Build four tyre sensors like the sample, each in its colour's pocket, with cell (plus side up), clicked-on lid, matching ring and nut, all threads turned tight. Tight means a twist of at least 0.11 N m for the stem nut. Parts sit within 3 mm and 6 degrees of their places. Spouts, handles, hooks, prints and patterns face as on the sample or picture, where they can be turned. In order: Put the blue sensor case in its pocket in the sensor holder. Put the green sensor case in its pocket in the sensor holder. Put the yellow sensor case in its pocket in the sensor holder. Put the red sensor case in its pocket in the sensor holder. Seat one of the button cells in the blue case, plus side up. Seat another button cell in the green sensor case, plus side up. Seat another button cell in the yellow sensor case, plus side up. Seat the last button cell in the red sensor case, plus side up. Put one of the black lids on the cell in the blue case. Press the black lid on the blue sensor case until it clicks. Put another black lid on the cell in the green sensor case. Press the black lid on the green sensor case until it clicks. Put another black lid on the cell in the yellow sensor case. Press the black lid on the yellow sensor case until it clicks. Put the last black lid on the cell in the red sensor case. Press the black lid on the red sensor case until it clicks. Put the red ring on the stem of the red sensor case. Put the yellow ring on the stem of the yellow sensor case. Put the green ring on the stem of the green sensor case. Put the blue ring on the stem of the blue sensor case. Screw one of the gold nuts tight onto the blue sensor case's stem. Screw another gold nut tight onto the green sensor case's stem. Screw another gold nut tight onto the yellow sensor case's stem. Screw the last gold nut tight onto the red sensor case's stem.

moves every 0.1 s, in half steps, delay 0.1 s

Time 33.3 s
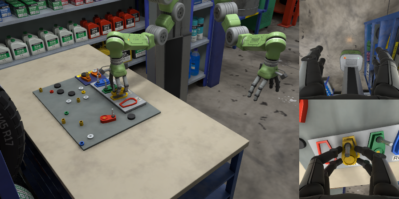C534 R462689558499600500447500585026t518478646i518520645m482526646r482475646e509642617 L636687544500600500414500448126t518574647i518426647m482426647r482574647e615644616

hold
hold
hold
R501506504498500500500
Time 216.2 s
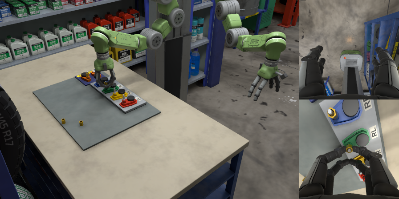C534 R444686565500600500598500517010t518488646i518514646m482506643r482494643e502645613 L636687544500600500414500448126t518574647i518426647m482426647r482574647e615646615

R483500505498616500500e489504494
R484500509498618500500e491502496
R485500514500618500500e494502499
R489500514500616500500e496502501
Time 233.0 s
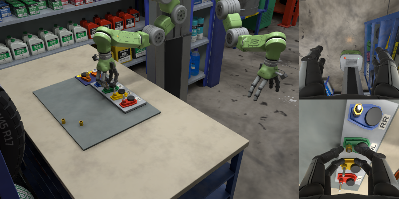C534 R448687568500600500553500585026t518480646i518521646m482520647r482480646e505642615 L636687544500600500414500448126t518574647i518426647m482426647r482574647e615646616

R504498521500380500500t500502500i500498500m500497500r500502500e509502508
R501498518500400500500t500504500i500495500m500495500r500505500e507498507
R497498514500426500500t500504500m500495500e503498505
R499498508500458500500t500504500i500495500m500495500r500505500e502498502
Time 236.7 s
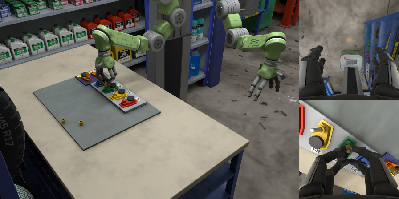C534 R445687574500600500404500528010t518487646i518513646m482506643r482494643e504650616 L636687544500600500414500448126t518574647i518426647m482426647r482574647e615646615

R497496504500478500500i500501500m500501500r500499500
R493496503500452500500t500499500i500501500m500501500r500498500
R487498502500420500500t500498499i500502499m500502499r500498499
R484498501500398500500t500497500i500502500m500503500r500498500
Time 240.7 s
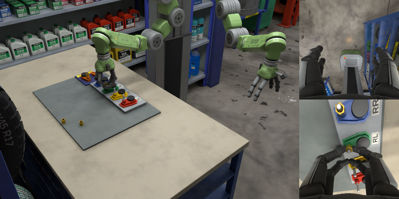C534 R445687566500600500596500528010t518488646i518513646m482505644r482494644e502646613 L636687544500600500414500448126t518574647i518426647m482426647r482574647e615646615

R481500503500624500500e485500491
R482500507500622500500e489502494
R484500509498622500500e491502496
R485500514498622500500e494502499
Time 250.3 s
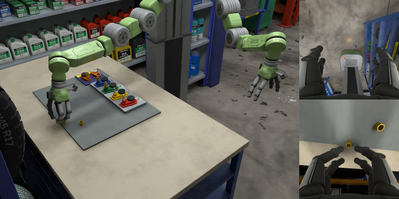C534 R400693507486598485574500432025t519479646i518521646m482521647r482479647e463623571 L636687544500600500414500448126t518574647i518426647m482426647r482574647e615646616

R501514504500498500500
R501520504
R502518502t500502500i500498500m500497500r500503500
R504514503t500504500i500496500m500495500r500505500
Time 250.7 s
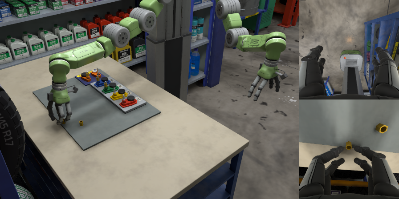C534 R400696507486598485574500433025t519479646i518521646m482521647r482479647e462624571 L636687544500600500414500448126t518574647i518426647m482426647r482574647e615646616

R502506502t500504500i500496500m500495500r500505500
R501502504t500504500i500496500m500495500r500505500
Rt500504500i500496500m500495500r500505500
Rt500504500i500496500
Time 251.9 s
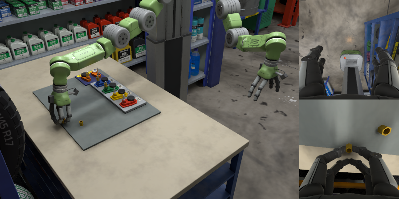C534 R400698507486598485574500433010t519487646i518513646m482505644r482494644e463624571 L636687544500600500414500448126t518574647i518426647m482426647r482574647e615646616

R523486517498478500500
R545476531500458500500
R563462544500442500500
R584454560500424500500
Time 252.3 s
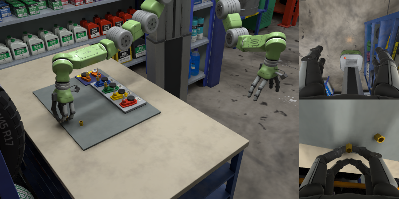C534 R404695509488598482584500445010t519487646i518513646m482505644r482494644e467629576 L635687544500600500414500448126t518574647i518426647m482426647r482574647e615646616

R597446569500414500500
R603444572502408498500
R602444574502408498500
R602452576502408498500e555480555 Le502498498
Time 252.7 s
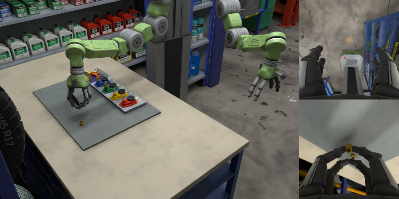C534 R424685522499598478600501499010t519487646i518513646m482505644r482494644e479636589 L636687544500600500414500448126t518574647i518426647m482426647r482574647e615646616

R604460578502406498500
R603470582503406496500e556482551
R599482581503408496500e554498549
R588496573502416498500e549504544
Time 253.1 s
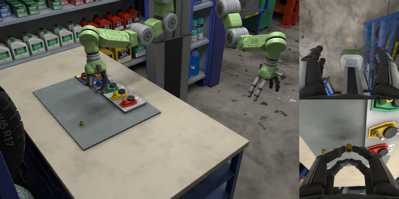C534 R445676538511598482580502561010t519487646i518513646m482505644r482494644e492633601 L636687544500600500414500448126t518574647i518426647m482426647r482574647e615645616

R574506562502426498500e542506536
R551510544502448498500e528506524
R531510528502468498500e516506513
R516508515502484498500
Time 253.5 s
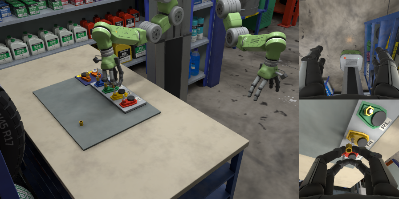C534 R460677550518598491540501592010t519487646i518513646m482505644r482494644e501635610 L636687544500600500414500448126t518574647i518426647m482426647r482574647e615645616

hold
R501500504500498498500
hold
hold
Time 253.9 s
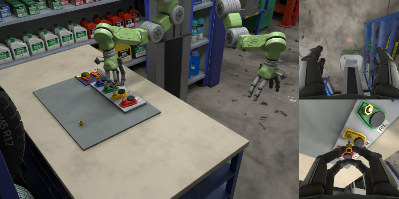C534 R462678552519598493533500594010t519487646i518513646m482505644r482494644e502635611 L636687544500600500414500448126t518574647i518426647m482426647r482574647e615645616

R497506504
R495514505
R495524507
R495528507
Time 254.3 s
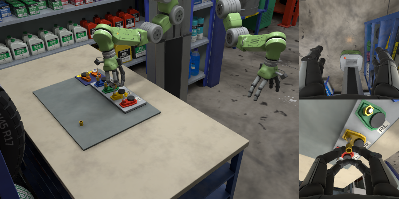C534 R462679552520598493533500594010t519487646i518513646m482505644r482494644e502636611 L636687544500600500414500448126t518574647i518426647m482426647r482574647e615645616

R497528506
R497520504
R499512504
R502506502
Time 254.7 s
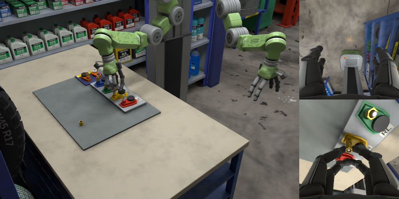C534 R461685553520598493533500594010t519487646i518513646m482505644r482494644e502640611 L635687544500600500414500448126t518574647i518426647m482426647r482574647e615645616

R502502502
hold
hold
Rt500506497i500491496m500494497r500506497
R501498504500498500500t500501500i500499500m500499500r500501500
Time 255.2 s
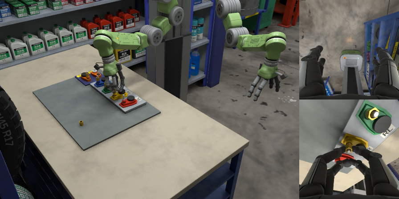C534 R461686553520598493533500594010t519487646i518513646m482505644r482494644e502640611 L636687544500600500414500448126t518574647i518426647m482426647r482574647e615645616

R501496504501480504500t500499500i500501500m500501500r500499500
R503496507502458509500t500499500i500502500m500501500r500498500
R504496509502430513500t500498500i500502500m500502500r500498500e507494497
R503498515499410516500t500497500i500502500m500503500r500498500e511502504
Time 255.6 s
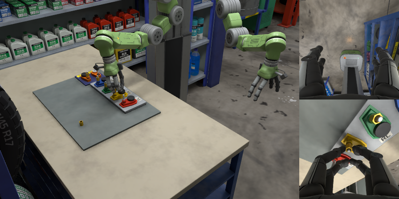C534 R461685554517599498514500599014t519485646i518515646m482507644r482492644e502638611 L636687544500600500414500448126t518574647i518426647m482426647r482574647e615645616

R501500516496400520500t500495500i500505500m500509501r500492501e520510514
R499500516492402519500t500502500i500499500m500504502r500497502e523512520
R499500514494418513500i500496500m500502502r500498502e519510520
R498500512494440509500i500496501e513504517
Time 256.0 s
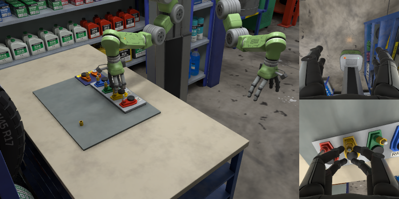C534 R461686557502600501442500582017t519484646i518517646m482513646r482487646e507640614 L636687544500600500414500448126t518574647i518426647m482426647r482574647e615646615

R497500508497466506500t500504501i500496501e508500510
R499500504498494502500t500502499i500496498m500496498r500504498e502502502
R503498496500530500500t500507497i500488494m500489495r500511495e499508496
R505498493500562500500t500511494i500482491m500483492r500517492
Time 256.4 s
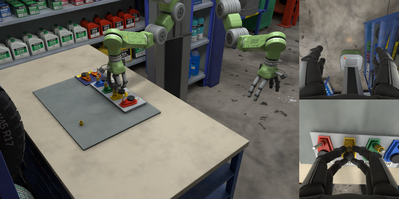C534 R460686557500600500433500575012t519486646i518514647m482511645r482490645e508640616 L636687544500600500414500448126t518574647i518426647m482426647r482574647e615646615

R506498489500588500500t500512494m500485493r500515493
R506498487500606500500t500513495i500483493
R503500486500614500500t500512495r500512495
R499500486500616500500e490508486
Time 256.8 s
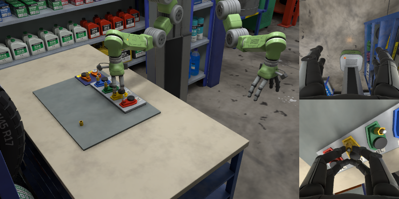C534 R461686554500600500492500600010t518487645i518513646m482506643r482495643e507644614 L636687544500600500414500448126t518574647i518426647m482426647r482574647e615646615

R497500485500616500500i500482492e490500486
R492500486500616500500e490498486
R490500490498616500500e490506486 Le500498498
R487500494498616500500e490504488
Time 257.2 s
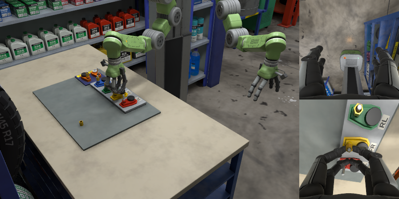C534 R460686551500600500568500573010t518488645i518513646m482506643r482495644e504645611 L636687544500600500414500448126t518574647i518426647m482426647r482574647e615646615

R485500495500616500500e490500488
R484500499500616500500e490498490
R485498503500616500500e491502492
R487500506500616500500e491502494
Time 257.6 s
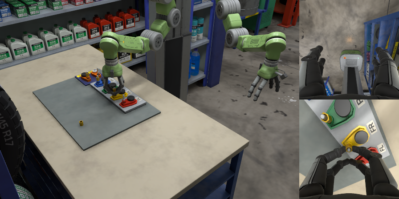C534 R456686550500600500600500499010t518487646i518513646m482506643r482495644e502645608 L635687544500600500414500448126t518574647i518426647m482426647r482574647e615646615

R486500510500616500500e492502497
R487500514500616500500e496504499 Le500496498
R491500517500616500500e497502504
R492500519498616500500e501500506
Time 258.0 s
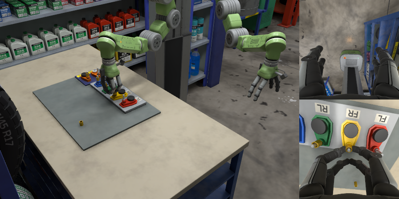C534 R453686551500600500567500426010t518487646i518513646m482506643r482495644e501646608 L635687544500600500414500448126t518574647i518426647m482426647r482574647e615646615

R496500520498616500500e502500509
R500500520500618500500e504504509
R504500521500616500500e506502509
R506500521500616500500e510502512
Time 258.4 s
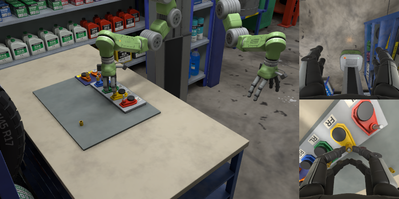C534 R452686554500600500491500400010t518487645i518513646m482506643r482495644e501646609 L636687544500600500414500448126t518574647i518426647m482426647r482574647e615646616

R510500520500616500500e512502514
R513500517500616500500e512502512
R516500513500616500500e512504512
R516500511500614500500i500483493
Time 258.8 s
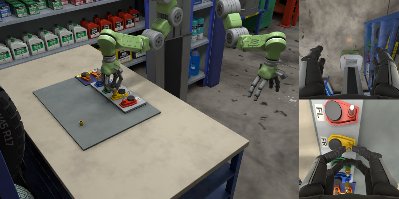C534 R454686558500600500421500439010t518487645i518513646m482506643r482495644e504646612 L636687544500600500414500448126t518574647i518426647m482426647r482574647e615646616

R517500507500602500500
R513500505500582500500
R508500503500548500500
hold
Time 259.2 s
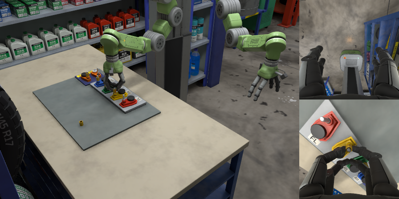C534 R457686559500600500400500501010t518487645i518513646m482506643r482495644e505649613 L636687544500600500414500448126t518574647i518426647m482426647r482574647e615646616

hold
hold
Rt500506498i500491497m500494498r500506498
R500498502500496500500t499500500i500499500m500499500r500501500
R496498501500476500500t500499500i500501500m500501500r500499500
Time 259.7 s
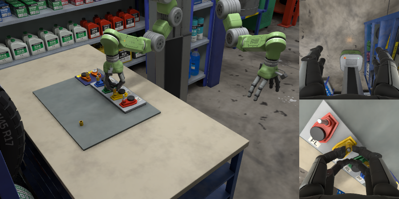C534 R457686559500600500400500504011t518487646i518513646m482506644r482494644e505649613 L636687544500600500414500448126t518574647i518426647m482426647r482574647e615646616

R492498501500450500500t500499500i500501500m500501500r500498500
R488498500500416500500t500498499i500502499m500502499r500498499
R484498497500390500500t500497500i500502500m500502500r500497500
R485498493498378500500t500494500i500505500m500508501r500491501e493472495 Le500498498
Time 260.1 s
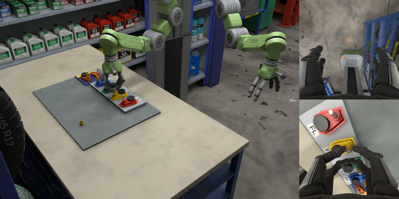C534 R455686558500600500408500461016t518484646i518516646m482508644r482492644e504648613 L636687544500600500414500448126t518574647i518426647m482426647r482574647e615646616

R488498490498376500500t500494501i500505500m500510502r500490502e493472493
R492498486500376500500t500497501i500503500m500509502r500491502e494472491 Le500498500
R495496483500374502500r500494501
R499498484498376502500m500503501r500496501
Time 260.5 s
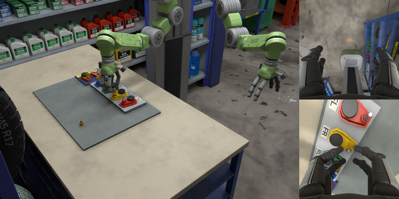C534 R453686555500600500472501404026t518479647i518521646m482518646r482482646e503642611 L636687544500600500414500448126t518574647i518426647m482426647r482574647e615645616

R501498484498376500500m500502501
R507498485500376500500e496494491
R510496488500376502500e498500491
R514498490500376502500m500501500e501502496
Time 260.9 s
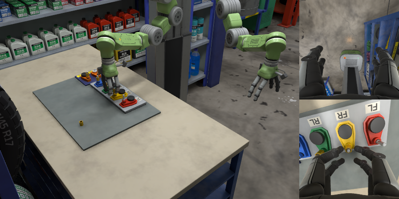C534 R453686551500600500557500418025t518479647i518521646m482520647r482480646e502639609 L636687544500600500414500448126t518574647i518426647m482426647r482574647e615646616

R516498493500376500500e502502498
R519498495500376500500e504502501
R520498500500376500500e508504503
R519500506500376500500e509502508
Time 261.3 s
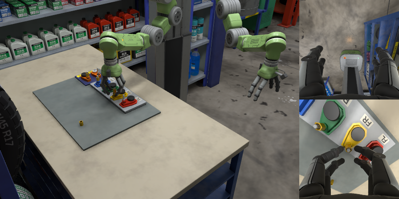C534 R457686550500600500600500503025t518479647i518521646m482521647r482480646e503639609 L636687544500600500414500448126t518574647i518426647m482426647r482574647e615646616

R519498510500376500500e510504510
R518498511498376500500e510504512
R516498515500376500500e510506512
R511498518500374500500e508506512
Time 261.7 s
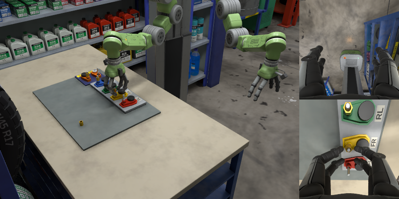C534 R460686551500600500569500572025t518479647i518521646m482521647r482480646e505640611 L636687544500600500414500448126t518574647i518426647m482426647r482574647e615646615

R506498521500374500500e508504512
R502500523500376500500e508500512
R500500522500380500500t500503500i500498500m500497500r500502500e506500509
R497498518500400500500t500505500i500496500m500495500r500504500e503500507
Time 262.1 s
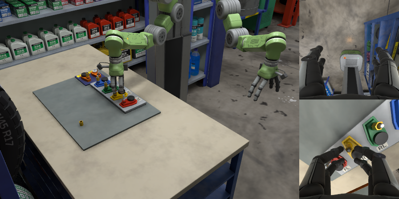C534 R461686555500600500487500599025t518479647i518520646m482521647r482480646e507641614 L636687544500600500414500448126t518574647i518426647m482426647r482574647e615646615

R495498513500426500500t500505500m500495500r500504500e502500502
R497498508500460500500t500505500i500496500m500495500r500504500
R500498502500490500500t500504500i500496500m500495500r500505500
R502498498500530500500i500496500
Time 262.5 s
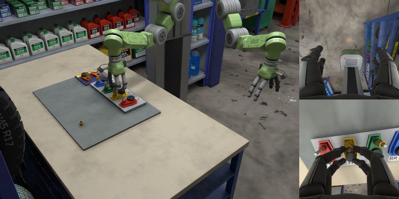C534 R460686557500600500446500584015t518486647i518516646m482515647r482484646e508641615 L636687544500600500414500448126t518574647i518426647m482426647r482574647e615646615

R505498493500564500500t501502499i500497499m500497499r500503499
R506500489500594500500t501507497i500490496m500491496r500509496
R503500484500612500500t500512494i500483492m500484492r500515493
R499500484500620500500t500513494i500482492m500484492r500515493
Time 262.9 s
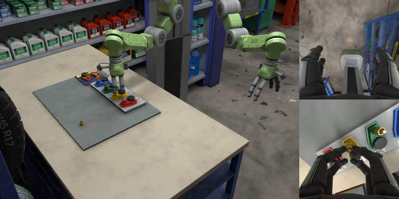C534 R461686555500600500492500600011t519487646i518514646m482508644r482491644e507643614 L636687544500600500414500448126t518574647i518426647m482426647r482574647e615646615

R495500485500622500500t500514494i500482492r500511495e489510484
R492500486500620500500m500489495e489502484
R490500490500620500500e488502486
R487500494498622500500e488502486
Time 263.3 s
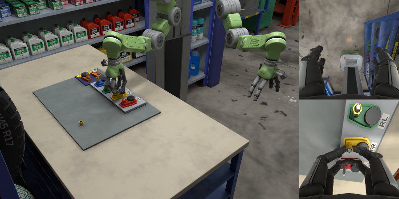C534 R460686551500600500571500571010t518488646i518514646m482505643r482494643e504645610 L635687544500600500414500448126t518574647i518426647m482426647r482574647e615646615

R484500497500622500500e490504488 Le500498498
R484500499500622500500e490502490
R483500503500622500500e491502492
R484500507500622500500e492500497
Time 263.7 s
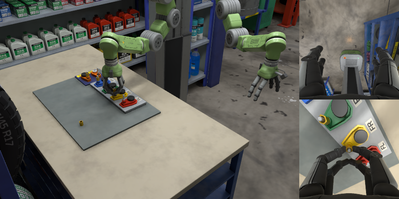C534 R456687549500600500600500492010t518488646i518514645m482505643r482494643e502646608 L635687544500600500414500448126t518574647i518426647m482426647r482574647e615646615

R486500512500622500500e496500499
R489500516498622500500e497504504
R490500519498622500500e499504506
R494500519500622500500e503502507
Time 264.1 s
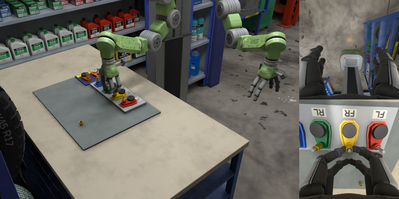C534 R453687551500600500558500419010t518488646i518514645m482505643r482494643e501646608 L636687544500600500414500448126t518574647i518426647m482426647r482574647e615646615

R498500520500620500500e504498509
R502500521500620500500e508502512
R504500521500622500500e510504512
R509502520500622500500e510504514
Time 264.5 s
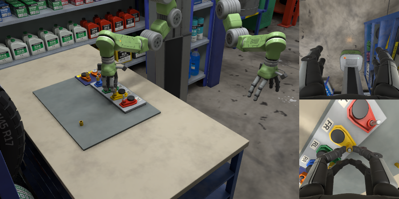C534 R452686555500600500476500403010t518488646i518514645m482505643r482494643e502646610 L636687544500600500414500448126t518574647i518426647m482426647r482574647e615646615

R513500519500622500500e512502514
R516500515500622500500e514502515
R516500511500618500500e510508510
R515500507500604500500e507516505 Le500500498
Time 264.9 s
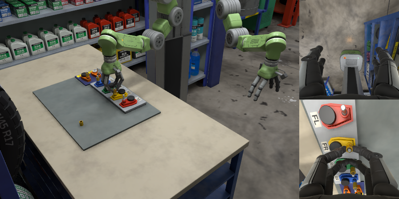C534 R455687558500600500410500456010t518488646i518514645m482505643r482494643e504646612 L636687544500600500414500448126t518574647i518426647m482426647r482574647e615646615

R513500505500586500500e504516503
R508500501500552500500i501482492
Ri501482492
Ri501482492
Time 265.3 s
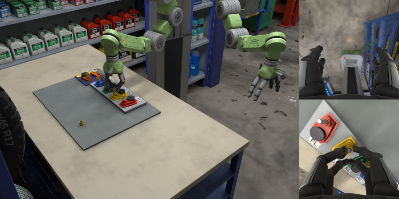C534 R457687559500600500400500505010t518488646i518514645m482505643r482494643e505649613 L636687544500600500414500448126t518574647i518426647m482426647r482574647e615646615

Ri501482492
Rt500510496i501486494m500492496r500508496
Rt500503499i500495499m500497499r500503499
R500498502500496500500t500499500i500501500m500501500r500499500
R497498504500476500500t500499500i500501500m500501500r500499500
R491498502500448500500t500498500i500502500m500502500r500498500
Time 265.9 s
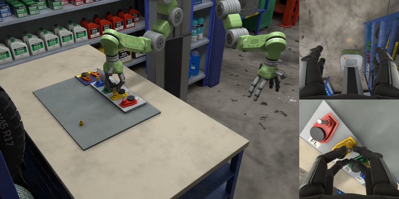C534 R457686559500600500400500502013t518487646i518515646m482506644r482492644e505649613 L636687544500600500414500448126t518574647i518426647m482426647r482574647e615646615

R488498500500414500500t500498500i500502500m500502500r500498500
R485496495500390500500t500494500i500505500m500508501r500494501
R485498493498378500500i500506500m500510502r500492502
R486498489498376500500t500496500i500504500m500510502r500491502
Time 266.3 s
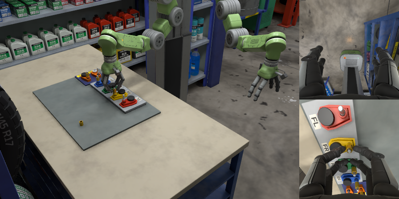C534 R454686558500600500419501442021t518483646i518519646m482511644r482489644e504646612 L636687544500600500414500448126t518574647i518426647m482426647r482574647e615646615

R490498486500376500500t500498500i500501500m500507502r500493502e493474493
R495496483500376502500i500499500e496472491
R499498484498374502500e496482491
R503500484498374500500m500501500e496490491 Le500500500
